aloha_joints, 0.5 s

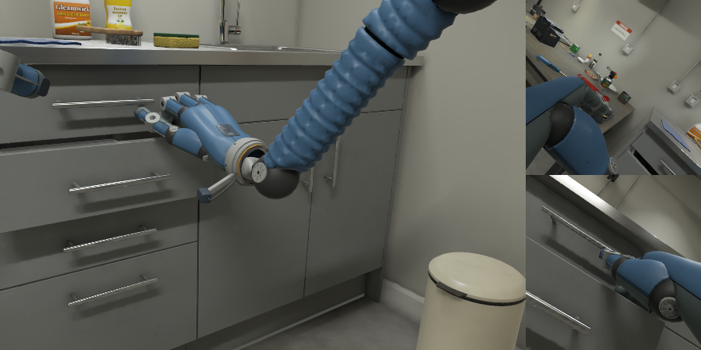R joints 85 7 23 57 -13 63 -16, 1019 -208 65, 84 1 -54, 54 1 84, 0, tips 106 152 127, 41 130 168, 9 135 177, -24 127 169. L joints 126 26 8 144 -12 93 50, 621 245 285, 75 -60 -29, -64 -76 -8, 154, tips 26 17 196, 37 -167 199, 7 -168 200, -22 -169 194. Torso joints 123. Camera 111 263 324, 75 -59 -28, -61 -79 5
[2.204, 0.456, 0.146, 2.516, -0.215, 1.618, 0.870, 1.00, 0.026, 0.017, 0.196, 0.037, -0.167, 0.199, 0.007, -0.168, 0.200, -0.022, -0.169, 0.194, 1.484, 0.129, 0.405, 0.990, -0.219, 1.105, -0.288, 0.00, 0.106, 0.152, 0.127, 0.041, 0.130, 0.168, 0.009, 0.135, 0.177, -0.024, 0.127, 0.169, 0.123]

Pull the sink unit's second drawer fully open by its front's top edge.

[2.202, 0.456, 0.146, 2.515, -0.217, 1.619, 0.871, 1.00, 0.026, 0.017, 0.196, 0.037, -0.167, 0.199, 0.007, -0.168, 0.200, -0.022, -0.169, 0.194, 1.412, 0.108, 0.402, 0.904, -0.225, 1.108, -0.268, 0.00, 0.106, 0.152, 0.127, 0.041, 0.129, 0.167, 0.009, 0.135, 0.177, -0.024, 0.127, 0.169, 0.123]
